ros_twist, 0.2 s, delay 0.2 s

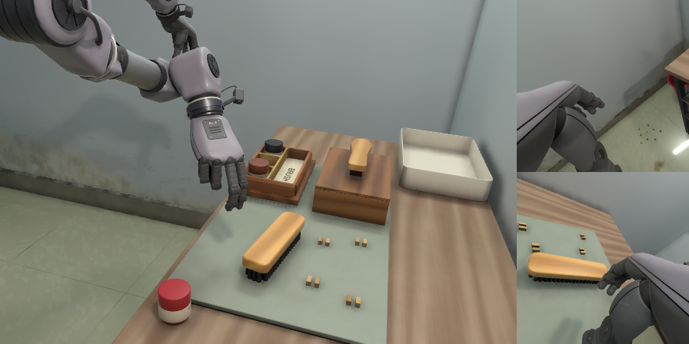R 124 -371 108, 1 0 -100, -66 -75 0, 62, tips 15 8 125, 24 85 126, 5 86 126, -11 40 66, -27 38 59. L 623 -12 218, 0 0 -100, -100 0 0, 96, tips 15 12 123, 26 -105 124, 5 -106 125, -16 -106 122, -40 -102 103. Base. Camera -520 -649 479, 86 29 -42, 35 -93 7

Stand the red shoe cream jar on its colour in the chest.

right_twist: {linear: {x: -0.232, y: -0.016, z: -0.016}, angular: {x: 0.02, y: 0.03, z: -0.26}}
right_gripper: {position: 0.062}
right_thumb: {thumb_x: 0.000, thumb_y: 0.000, thumb_z: 0.000}
right_index: {index_x: 0.000, index_y: 0.000, index_z: 0.000}
right_middle: {middle_x: 0.000, middle_y: 0.000, middle_z: 0.000}
right_ring: {ring_x: 0.000, ring_y: 0.000, ring_z: 0.000}
right_little: {little_x: 0.000, little_y: 0.000, little_z: 0.000}
left_twist: {linear: {x: 0.000, y: 0.000, z: 0.000}, angular: {x: 0.00, y: 0.00, z: 0.00}}
left_gripper: {position: 0.096}
left_thumb: {thumb_x: 0.000, thumb_y: 0.000, thumb_z: 0.000}
left_index: {index_x: 0.000, index_y: 0.000, index_z: 0.000}
left_middle: {middle_x: 0.000, middle_y: 0.000, middle_z: 0.000}
left_ring: {ring_x: 0.000, ring_y: 0.000, ring_z: 0.000}
left_little: {little_x: 0.000, little_y: 0.000, little_z: 0.000}
cmd_vel: {linear: {x: 0.000, y: 0.000}, angular: {z: 0.00}}
